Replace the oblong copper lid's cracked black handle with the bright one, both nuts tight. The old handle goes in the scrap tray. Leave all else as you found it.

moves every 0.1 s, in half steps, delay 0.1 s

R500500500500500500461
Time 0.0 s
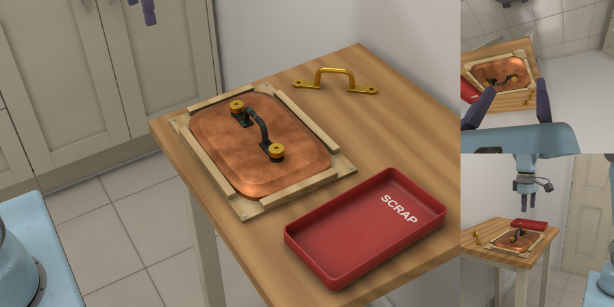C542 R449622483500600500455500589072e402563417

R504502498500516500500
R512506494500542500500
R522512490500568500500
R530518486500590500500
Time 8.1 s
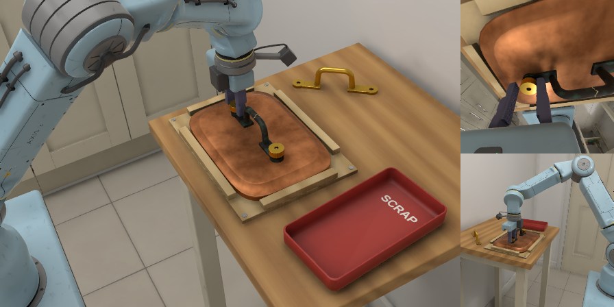C542 R490668464500600499546499411033e450584402

R500498500
R502486498
R502476494
R502482494
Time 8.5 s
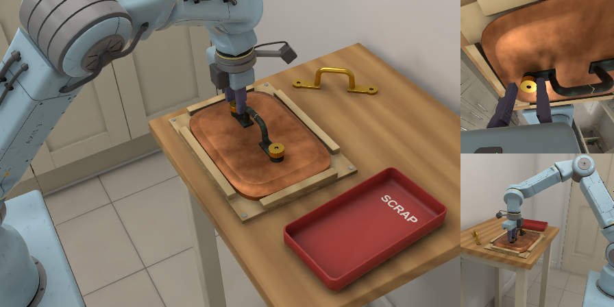C542 R490666464500600500546500411033e450583402

hold
hold
R500500500
R500498500500506500500
R496492498500534500500
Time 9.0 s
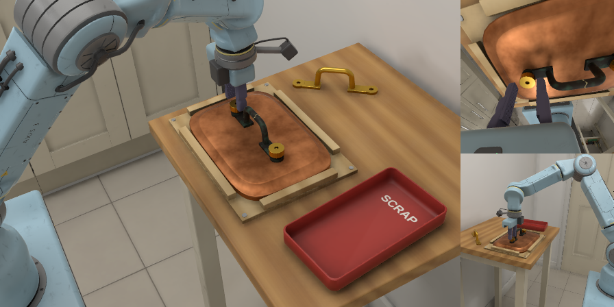C542 R490665463500600500545500411033e448583401

R492486498500566500500
R486488500500590500500
R486492500500602500500
R486496502500604500500
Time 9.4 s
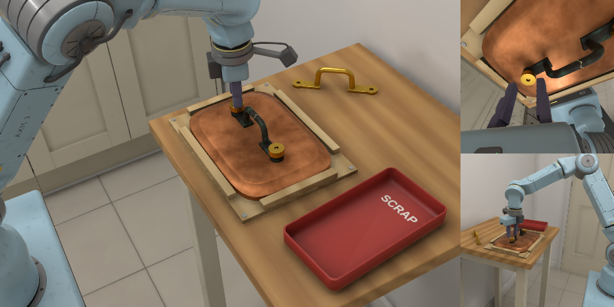C542 R489663463500600500503500400033e444579403

R486498506500604500500
R488500510500602500500
R490500510500604500500
R492500510500602500500
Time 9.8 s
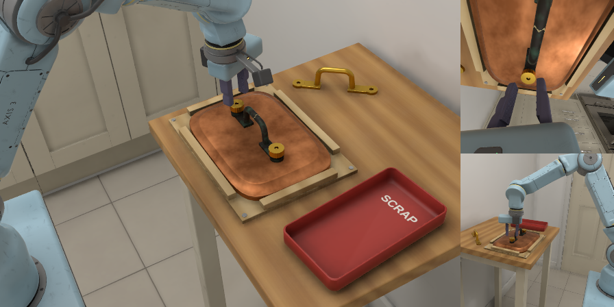C542 R486662464500600500431500428033e438576409

R494500512500602500500e488496522
R498500514500602500500e492498522
R500500514500604500500
R502500516500606500500
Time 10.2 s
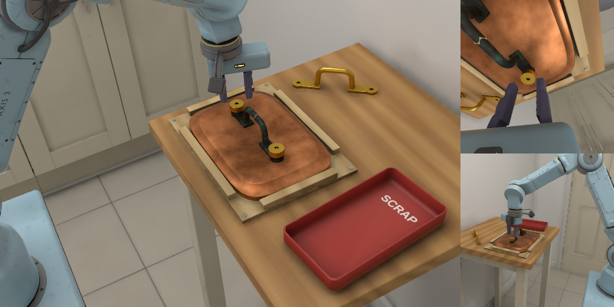C542 R485662467500600500400500497033e435574414

R506500514500608500500
R510500512500608500500
R510500510500606500500
R512502508500608500500
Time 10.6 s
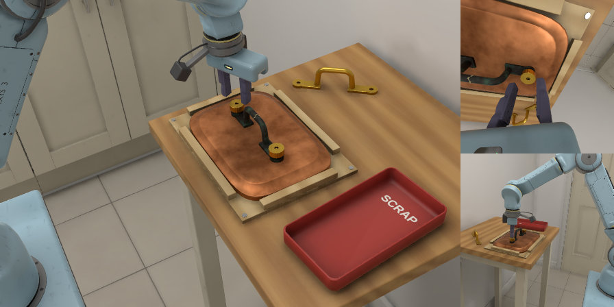C542 R486662470500600501429500570033e433574420

R514502506500610500500
R516500502500610500500
R516500498500612500500
R516500496500614500500e498504518
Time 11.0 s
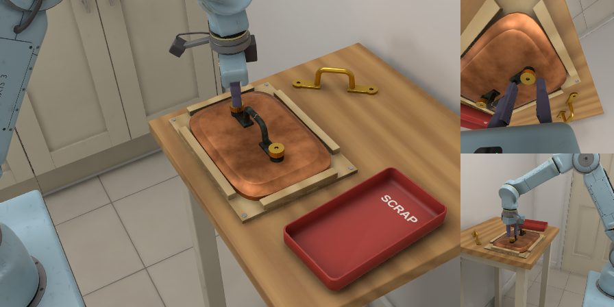C542 R489662471501600500504500600033e431575426

R514500492500612502500e498504514
R512500490500612500500e494502516
R508500488500612500500
R506500486500614500500
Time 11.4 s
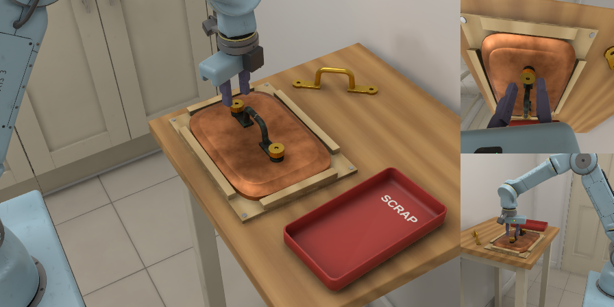C542 R492662470500600500578500563033e431576430

R504500484500614500500
R500500484500614500500
R496498484500612500500
R494498486500612498500
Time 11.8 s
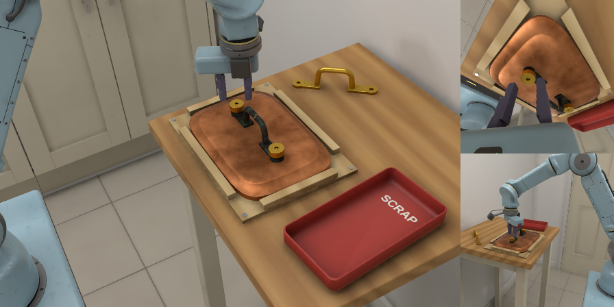C542 R492662466500600500598500482033e428575434

R490502488500612498500
R488504488500610500500
R488506492500600500500
R490508496500582500500
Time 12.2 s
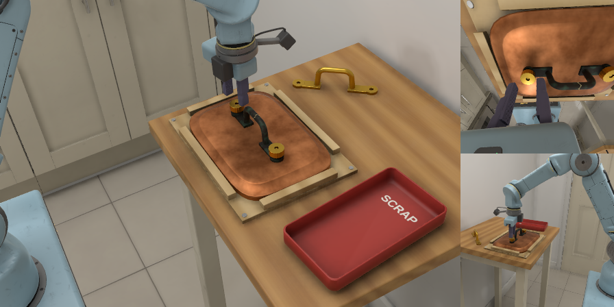C542 R491662464500600500552500414033e423575438

R494506498500546498500e486504520
R498502498500516498500
R498500500500502500500
hold
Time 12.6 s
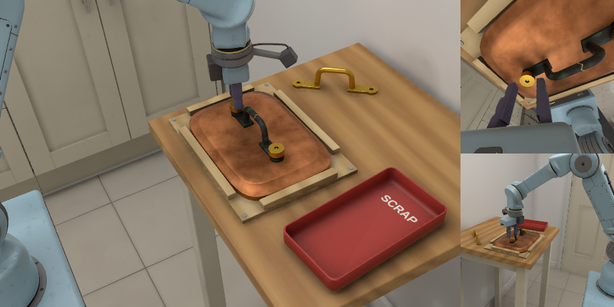C542 R489664463500600500515500401033e420575442

R500502500
R500514502e502506514
R502524502e502512526
R500524504e500514526
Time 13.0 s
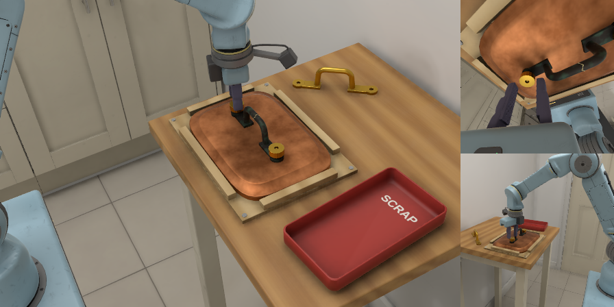C542 R489665463500600500515500401033e420576443

R500514506500500500482e498510518
R500508504
hold
hold
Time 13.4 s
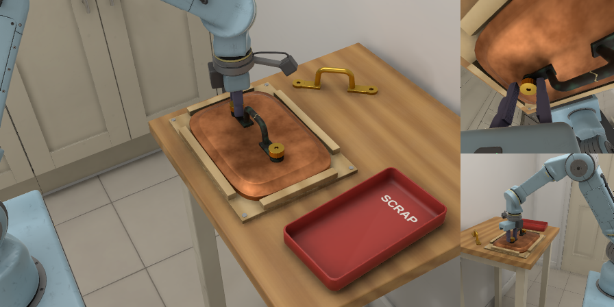C542 R489668464500600500515500401026e420578447

hold
hold
R500500500500494500500
R502500500500466500500e500504506
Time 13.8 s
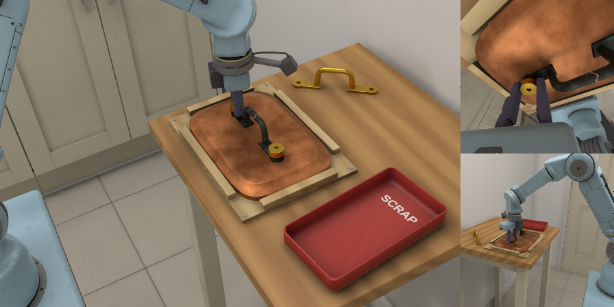C542 R489668464500600500515500401024e420578447

R506500502500434500500
R508500506500408500500
R508500508500394500500
R508500510500388502500
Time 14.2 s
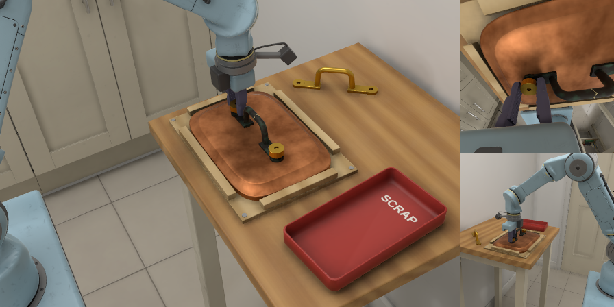C542 R490668465500600500556500417024e422578445

R506500510498386502500
R504500512500388500500
R502502512500386500500
R498502512500388500500
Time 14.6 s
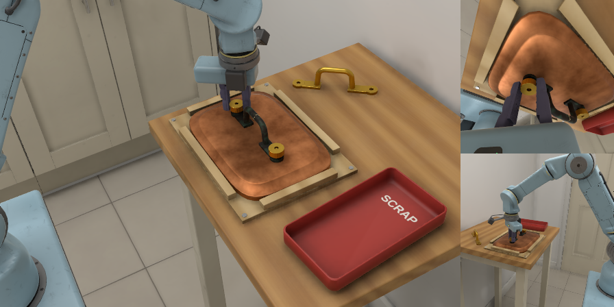C542 R492668467500600500599500488024e426577440

R496502510500388502500
R494502510500388502500
R494502508500386500500
R492502506500386500500
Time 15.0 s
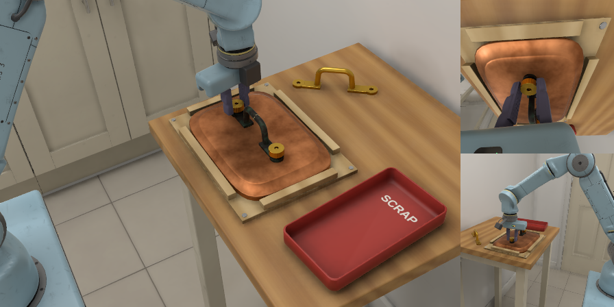C542 R491668469500600500574500567024e429577435

R490502504500386500500
R490502502500386500500
R490502500500386500500
R490500498500386500500
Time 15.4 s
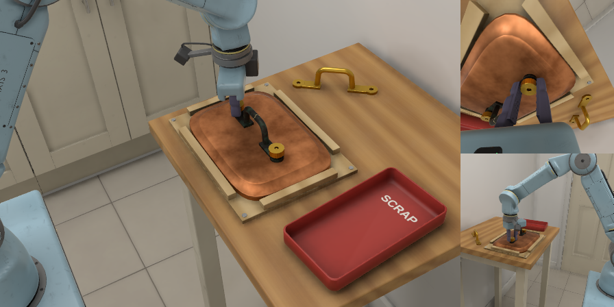C542 R488668470500600500498500600024e431576430

R492500496500388500500
R492500492500388500500
R494500492500390500500
R496500490500392500500
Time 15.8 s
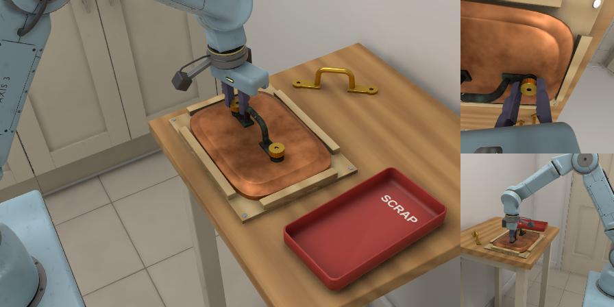C542 R486668469500600500423500564024e433575424

R498500490500392500500
R500500490500390500500
R502500490500390500500
R504500490500392500500
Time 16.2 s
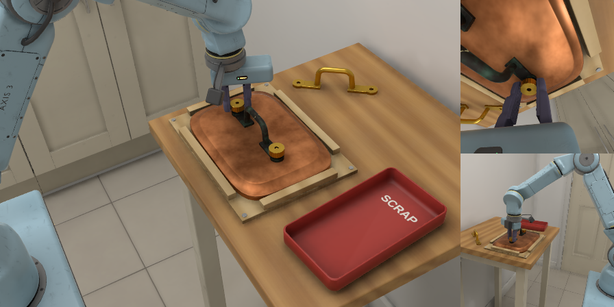C542 R486668467500600500401500487024e436576418

R504500492500392500500
R506500494500392500500
R508500494500392500500e526514468
R510500496502392500500
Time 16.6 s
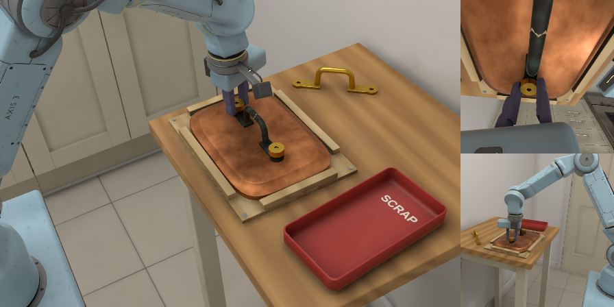C542 R487668465500600500442500419024e440577412

R510500498502392500500
R510500500500400500500
R510500502500414500500e530520474
R506500502500436500500e524516480
